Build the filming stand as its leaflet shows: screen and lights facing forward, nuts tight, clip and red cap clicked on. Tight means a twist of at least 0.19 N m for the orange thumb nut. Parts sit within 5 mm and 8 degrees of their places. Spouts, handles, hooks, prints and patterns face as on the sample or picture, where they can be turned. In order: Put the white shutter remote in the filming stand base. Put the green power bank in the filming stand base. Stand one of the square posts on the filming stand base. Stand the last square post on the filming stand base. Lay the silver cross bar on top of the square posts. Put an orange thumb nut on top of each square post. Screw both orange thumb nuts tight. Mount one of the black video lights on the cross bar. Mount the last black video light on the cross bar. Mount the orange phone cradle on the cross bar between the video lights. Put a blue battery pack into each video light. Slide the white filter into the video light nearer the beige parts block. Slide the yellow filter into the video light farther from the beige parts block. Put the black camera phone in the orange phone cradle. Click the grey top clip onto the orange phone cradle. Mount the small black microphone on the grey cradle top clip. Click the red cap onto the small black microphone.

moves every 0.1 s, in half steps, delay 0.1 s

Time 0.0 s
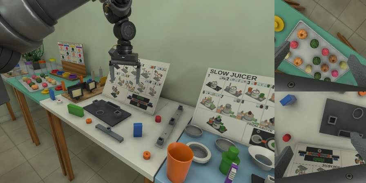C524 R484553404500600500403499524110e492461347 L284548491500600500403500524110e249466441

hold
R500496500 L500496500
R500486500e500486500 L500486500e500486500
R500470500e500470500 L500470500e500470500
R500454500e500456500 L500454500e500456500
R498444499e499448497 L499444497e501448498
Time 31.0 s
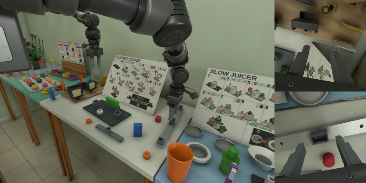C524 R543595398500600500450500413058e517492352 L424560496501600500554500584040e371464497

L437498607500494500500e453500506
L442512596
L452528581
L466536555502498501500e487534505
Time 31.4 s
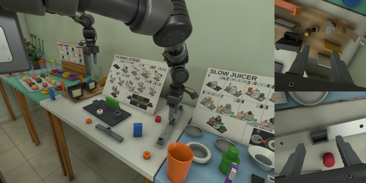C524 R543595398500600500450500413058e518492352 L413561516501600500551500586040e361463498

L481538529e491538505
L495528511e496526503
hold
hold
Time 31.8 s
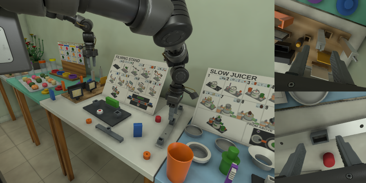C524 R543595398500600500450500413058e518492352 L409568522500600500551500586040e360470499

L501498498
hold
L500504500
L500516500500504500500
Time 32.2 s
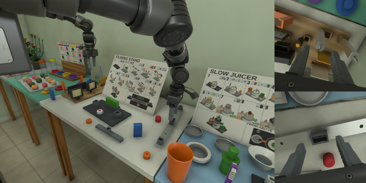C524 R543595398500600500450500413058e518492352 L409567522500600500551500586040e360470499

L499534502500508500500
L500552500
L500562500500504500500
L500558500
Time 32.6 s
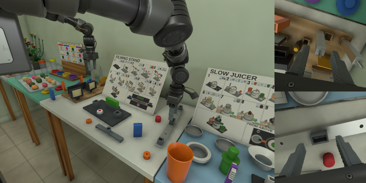C524 R543595398500600500450500413058e518492352 L409575522500600500554500584040e361473499

L500548500
L500536500500500500500
L499526497
L500514500
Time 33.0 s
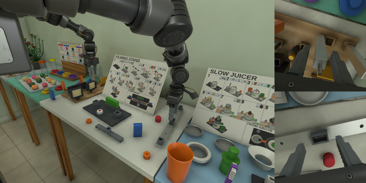C524 R543595398500600500450500413058e518492352 L409584522500600500554500584040e364479498

hold
L500500500
L498498499500500500474
hold
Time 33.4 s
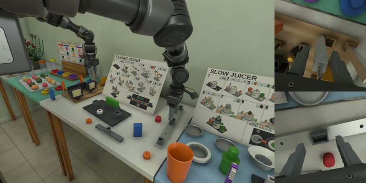C524 R543595398500600500450500413058e518492352 L409585522500600500554500584040e364481498

L500500500
hold
hold
hold
L501500498500500500495
